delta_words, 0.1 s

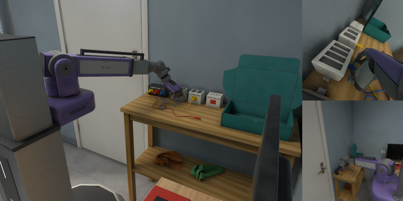R 153 506 1279, 5 97 25, 83 10 -54, 0, tips 16 37 104, 20 60 105, 7 33 70, -8 29 64, -18 30 57. Base. Camera 531, 0 38 93, 100 1 0

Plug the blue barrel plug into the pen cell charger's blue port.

R down 2 tipaway 0t500498500i500500500m500500500r500501500l500501500 B500500500
